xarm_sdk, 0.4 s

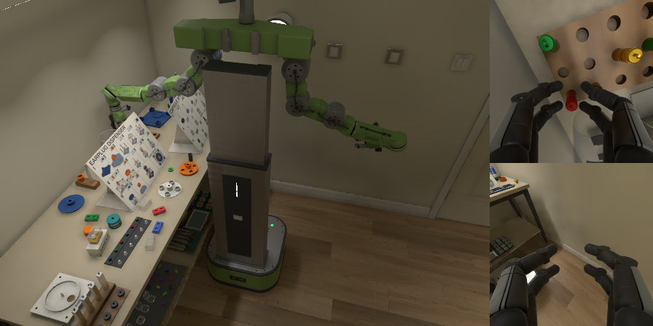R 264 -546 118, 67 51 -54, 60 -80 0, 40, tips 18 -28 147, 18 28 146, -18 28 146, -18 -28 147. L 95 759 62, 0 0 -100, -37 -93 0, 26, tips 18 21 147, 18 -21 147, -18 -21 147, -18 21 147. Base. Camera -1248 -342 1150, 74 21 -64, 26 -97 -1
right.set_servo_cartesian([263.5, -545.7, 118.4, 179.8, -57.5, 37.4])
right.set_gripper_position(271)
right.move_thumb(18.4, -28.1, 146.6)
right.move_index(18.4, 28.1, 146.5)
right.move_middle(-18.4, 28.1, 146.2)
right.move_ring(-18.4, -28.0, 146.6)
left.set_servo_cartesian([95.4, 759.3, 61.7, 179.8, -0.1, -21.7])
left.set_gripper_position(173)
left.move_thumb(18.4, 21.0, 146.6)
left.move_index(18.4, -20.7, 146.6)
left.move_middle(-18.4, -21.2, 146.8)
left.move_ring(-18.4, 21.0, 147.0)
base.move(0.0, 0.0, 0.0)

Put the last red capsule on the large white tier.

right.set_servo_cartesian([263.6, -545.6, 118.4, 179.9, -57.5, 37.3])
right.set_gripper_position(272)
right.move_thumb(18.4, -27.5, 146.9)
right.move_index(18.4, 28.6, 146.4)
right.move_middle(-18.4, 28.4, 146.2)
right.move_ring(-18.4, -28.0, 146.0)
left.set_servo_cartesian([95.5, 759.2, 60.8, 179.9, -0.1, -21.7])
left.set_gripper_position(108)
left.move_thumb(18.4, 15.8, 146.6)
left.move_index(18.4, -15.5, 146.6)
left.move_middle(-18.4, -16.0, 146.8)
left.move_ring(-18.4, 15.0, 147.0)
base.move(-0.2, 0.0, 0.0)
